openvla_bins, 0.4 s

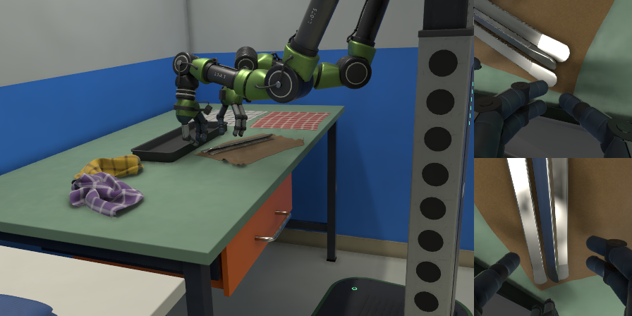R -23 -89 1526, -4 100 6, 61 7 -79, 69, tips 0 -44 146, 12 42 147, -12 42 147. L -125 -60 1472, 23 77 59, -45 62 -64, 12, tips 0 15 145, 12 -14 147, -12 -14 147. Base. Camera 1204, -5 -96 -28

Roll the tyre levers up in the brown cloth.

123 130 126 125 127 129 140 128 128 128 128 128 128 128 128 128 127 129 133 129 124 124 24 128 128 128 128 128 128 128 128 128 128 128 128
